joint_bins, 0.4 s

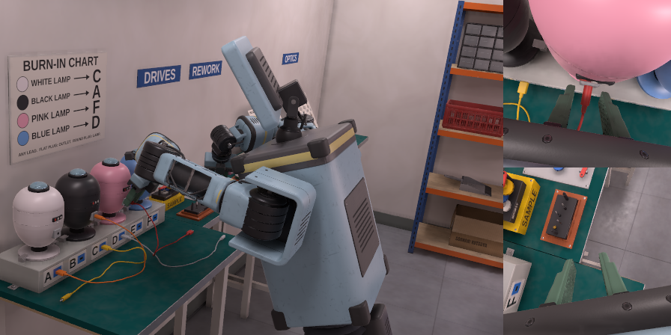R joints 128 64 -107 122 -109 97 -62, 457 -383 183, 21 -40 -89, -88 -47 0, 34. L joints 120 -7 -108 63 -104 67 -105, 626 -85 158, 50 -1 -86, -2 -100 0, 34. Torso joints 444. Base. Camera -322 1352 807, 34 -90 -28, -92 -38 10

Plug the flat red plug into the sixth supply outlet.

121 115 127 122 127 128 145 78 136 135 131 146 130 135 138 80 128 128 128 128
